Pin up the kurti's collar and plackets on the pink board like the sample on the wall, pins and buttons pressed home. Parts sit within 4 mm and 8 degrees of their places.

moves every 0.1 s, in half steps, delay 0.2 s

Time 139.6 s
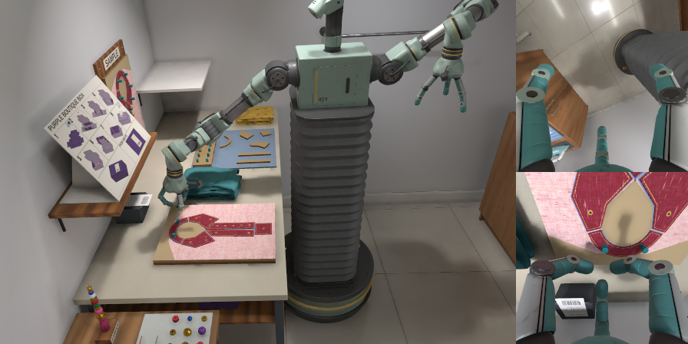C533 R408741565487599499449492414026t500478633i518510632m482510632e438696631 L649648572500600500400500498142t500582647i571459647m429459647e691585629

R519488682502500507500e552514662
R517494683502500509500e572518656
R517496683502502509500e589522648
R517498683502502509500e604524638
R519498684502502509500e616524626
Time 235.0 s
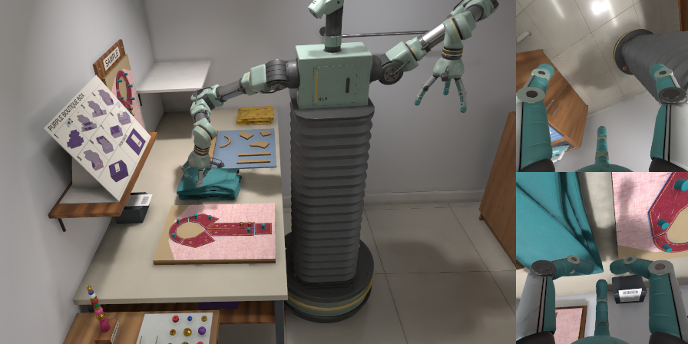C533 R420737604471596505436485425026t500479632i518511632m482510633e438681674 L649648572500600500400500498142t500582647i571459647m429459647e691585629

R467498676503492505500e648572608
R481498678503492505500e651560592
R491498678503492505500e648544586
R499498679503492505500e647542567
R505500680503492505500e641534552
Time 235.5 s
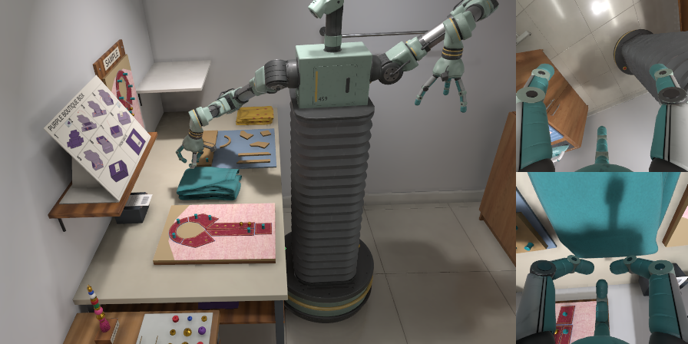C533 R411737637469595504440484422026t500479632i518511632m482510633e467695696 L649648572500600500400500498142t500582647i571459647m429459647e691584628

R508502679501492504500e631524543
R510506677501492504500e620508540
R508510677501492504500e604496536
R509516675501492504500e591492530
R507526674501492504500e577494522
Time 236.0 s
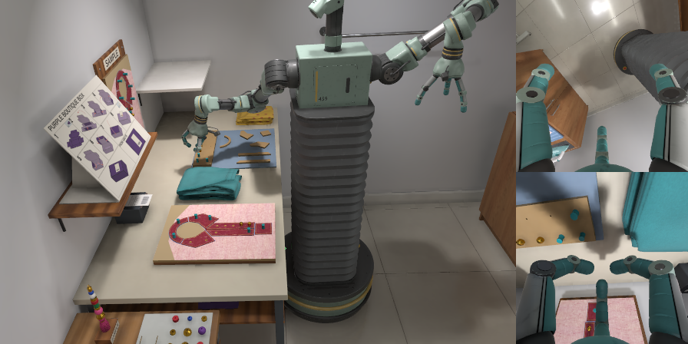C533 R412737669466594503444483419026t500479632i518511632m482510633e488699704 L649648572500600500400500498142t500582647i571459647m429459647e691585629

R507536673501492504500e563498514
R506544668503492505500e545498509
R508550662503492503500e530498504
R507554645503492503500e515502500
R507562623501494502500e502508494
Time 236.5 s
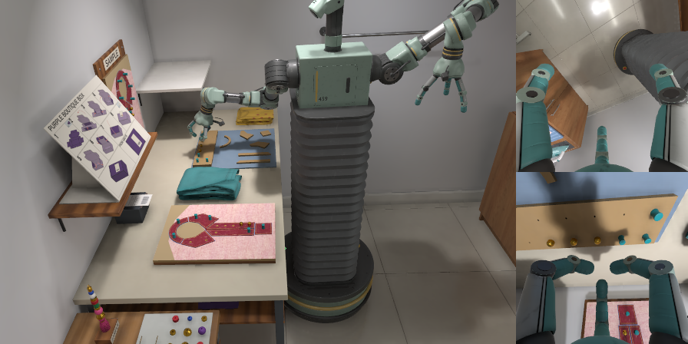C533 R413744706464593501449481416026t500479632i518511632m482510633e504698709 L650648572500600500400500498142t500582647i571459647m429459647e691585629

R504564588
R501560554
R501546527
R499528510
hold
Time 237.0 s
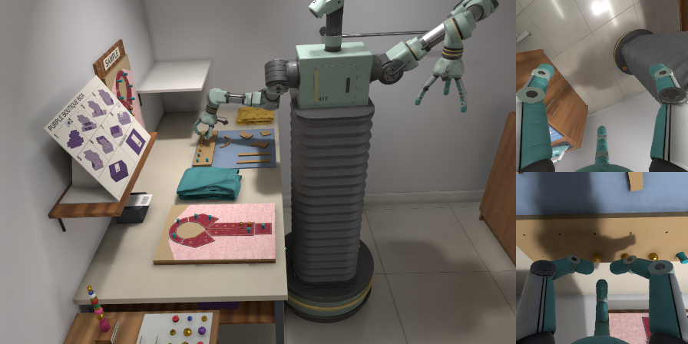C533 R414756727463593500452481414026t500479632i518511632m482510633e503700708 L650648572500600500400500498142t500582647i571459647m429459647e691585629

hold
hold
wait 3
R499500498
hold
hold
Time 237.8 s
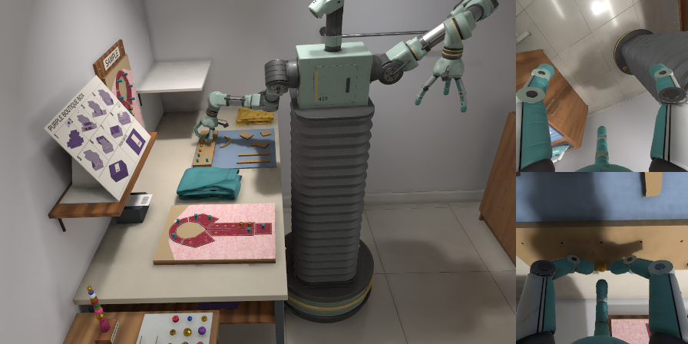C533 R414758727463593501452481414026t500479632i518511632m482510633e503700707 L650648572500600500400500498142t500582647i571459647m429459647e691585629

hold
hold
R490510499500498494500
R481520501499498487500
R479526500501500484500
R483526501501500484500t500504500i496498500m504498500
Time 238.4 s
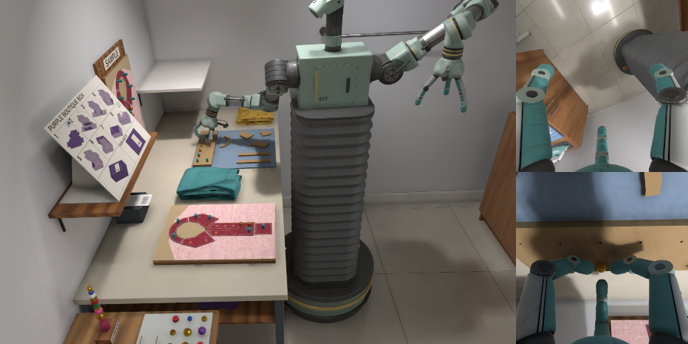C533 R413760727465594500452482414026t500479632i518511632m482510633e500700707 L650648572500600500400500498142t500582647i571459647m429459647e691585629

R492518500501500488500t500510500i491495500
Rt500504500i496498500m505497500
Rt500503501i496498501m505497500
Rt500498501i498498501m505497500
Ri500499500m501499499
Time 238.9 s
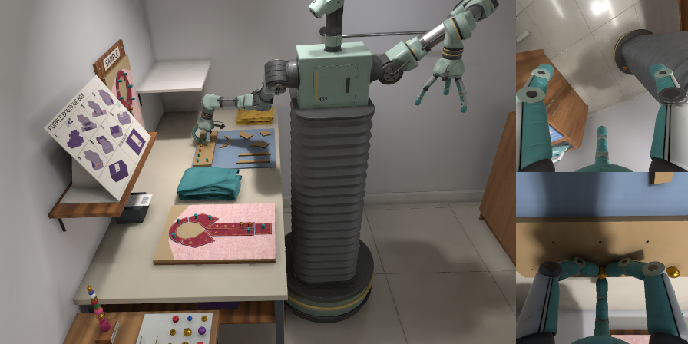C533 R411763727472596501451486414013t500486632i512507632m487508633e494699707 L650648572500600500400500498142t500582647i571459647m429459647e691585629

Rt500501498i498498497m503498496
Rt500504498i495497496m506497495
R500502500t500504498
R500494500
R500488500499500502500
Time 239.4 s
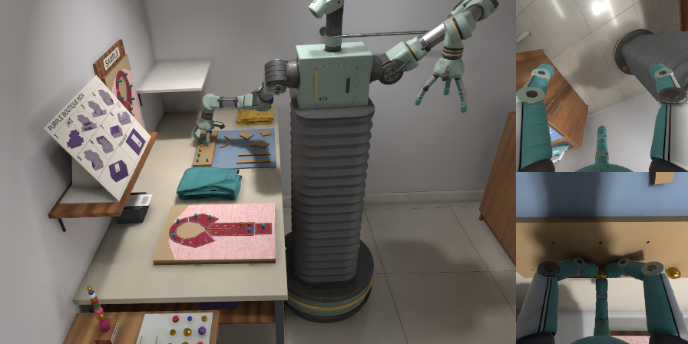C533 R411763727472596501451486414011t500486631i511506631m488507632e494699707 L650648572500600500400500498142t500582647i571459647m429459647e691585629

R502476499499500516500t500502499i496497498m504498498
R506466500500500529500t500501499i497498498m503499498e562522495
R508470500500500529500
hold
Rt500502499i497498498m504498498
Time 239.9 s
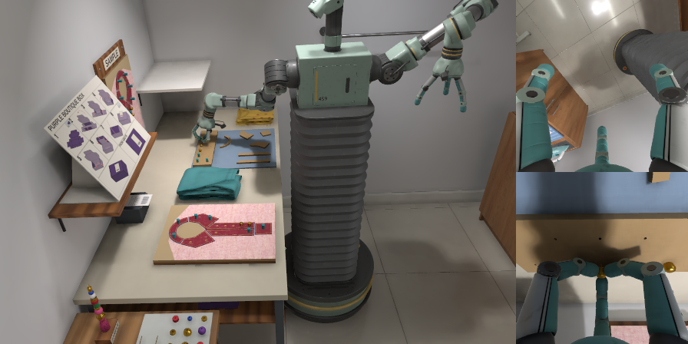C533 R411759727462592501453481414009t500486631i510506631m489506631e501701707 L649648572500600500400500498142t500582647i571459647m429459647e691585629

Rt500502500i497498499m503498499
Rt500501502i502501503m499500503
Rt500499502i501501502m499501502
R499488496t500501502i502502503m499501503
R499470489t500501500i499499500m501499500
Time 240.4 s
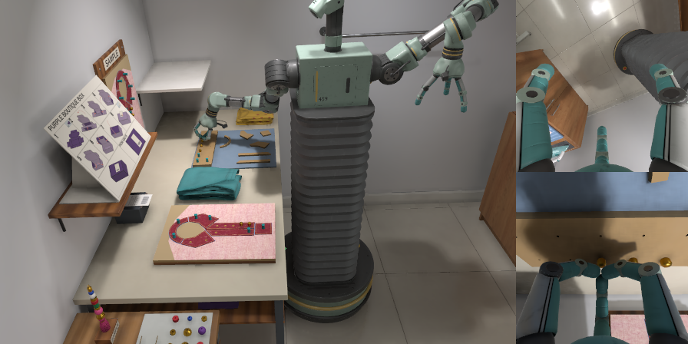C533 R412758727459591501454479414005t500488632i508505631m491505632e503702706 L649648572500600500400500498142t500582647i571459647m429459647e691585629

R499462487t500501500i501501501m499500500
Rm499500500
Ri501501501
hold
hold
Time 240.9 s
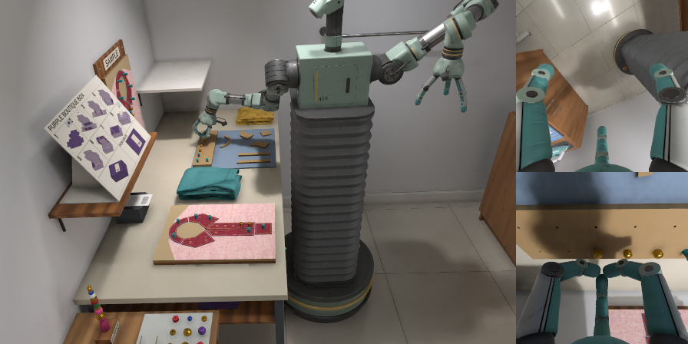C533 R412753726459591501454480414006t500489632i509506632m491505632e503700708 L650648572500600500400500498142t500582647i571459647m429459647e691585629

R503508503499500496500t500496500i503502500m497502500
R509518507500500492500t500490500i509505500m491505500
R514526510500500492500
R514526510
R510520509
R505512504
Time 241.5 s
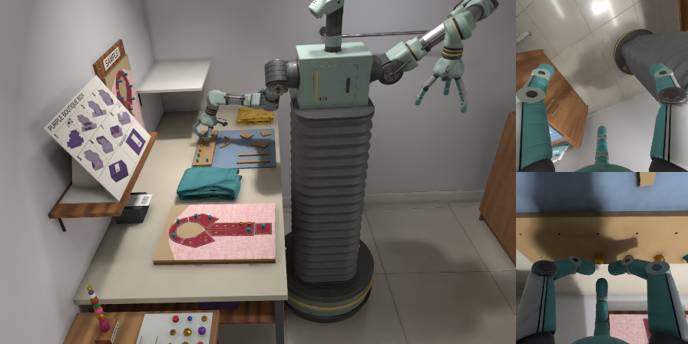C533 R413756727462593501453481414024t500479632i517510633m482510632e503700708 L650648572500600500400500498142t500582647i571459647m429459647e691585629

R501506502
hold
R500500500
hold
hold
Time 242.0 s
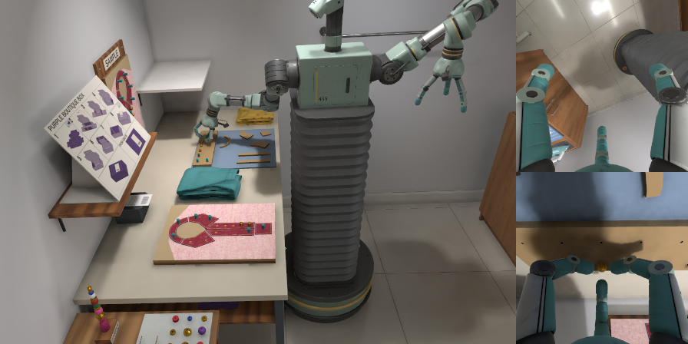C533 R414758727462593501453481414026t500479632i518511633m482510632e503700707 L650648572500600500400500498142t500582647i571459647m429459647e691585629

R490510499500500492500
R479522500500500485500
R475528499499500481500
R481528501499500483500t500505500i496498499m503498500
R490518499t500506500i495497499m509495500
R496510499500500494500i496497500m504498500
Rt500503501i497498501m505498500
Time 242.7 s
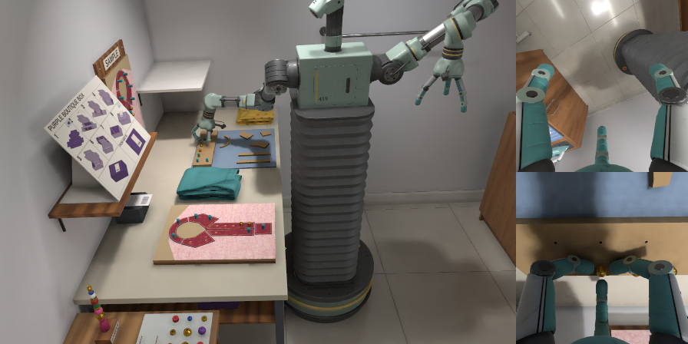C533 R411762727471596500451485414022t500482632i516510632m483509632e494698707 L649648572500600500400500498142t500582647i571459647m429459647e691585629

Rt500502501i497498501m503498500
R500506500t500502501i497498501m503498500
Rt500499500i500499499m502499498
Rt500501499i498498498m505497496
Rt500503498i495496496m507496494
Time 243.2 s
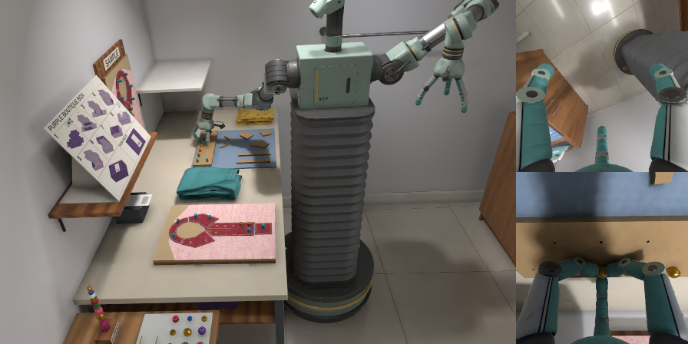C533 R411763727472596500451486414011t500486632i511507632m488507633e494698707 L650648572500600500400500498142t500582647i571459647m429459647e691585629

hold
R500504500m506497496
R500498500
R501490498499500502500
R502476499499500516500
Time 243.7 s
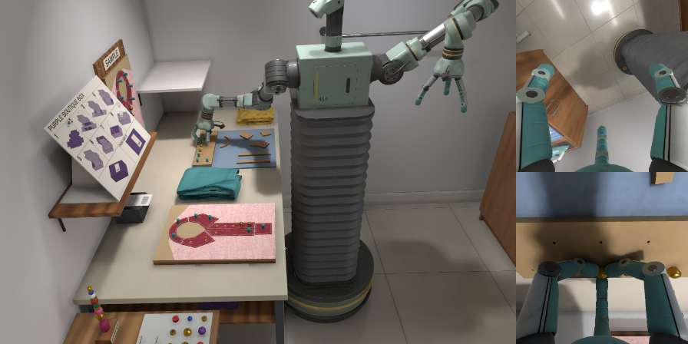C533 R411763727473596500451486414010t500486631i511507631m489506631e493698707 L650648572500600500400500498142t500582647i571459647m429459647e691585629

R504466499500500531500t500501499i497498498m503498498e564522495
R506468500500500529500e560524492
R504478499500500521500
Rt500502499i497499498m503498499
hold
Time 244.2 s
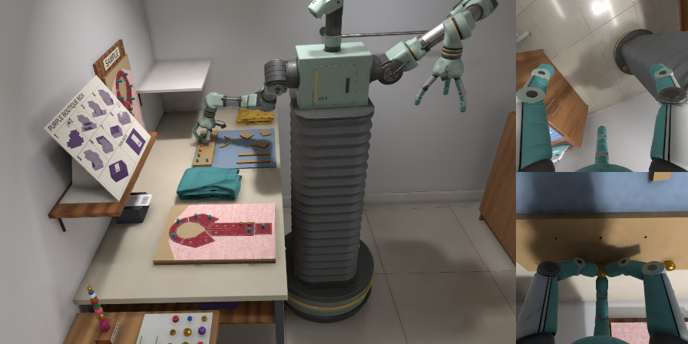C533 R411759727461592500453480414011t500486631i512506631m489506631e502701707 L649648572500600500400500498142t500582647i571459647m429459647e691585629

hold
hold
hold
R502480494
R501460482
